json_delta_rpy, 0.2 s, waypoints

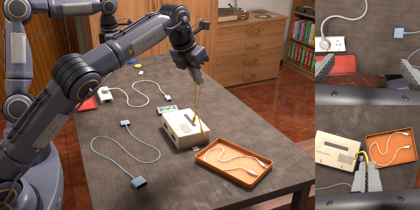R 654 -17 286, 37 12 -92, 45 -89 7, 2. L 418 368 241, 0 0 -100, 0 -100 0, 110. Camera 353 -879 689, 17 86 -47, 98 -21 -4

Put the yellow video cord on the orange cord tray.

{"right": {"position": {"x": 36.7, "y": -21.1, "z": -17.5}, "rotation": {"roll": -2.0, "pitch": -2.8, "yaw": 3.1}, "grip": 0.00}, "left": {"position": {"x": 0.2, "y": 0.2, "z": -0.2}}}
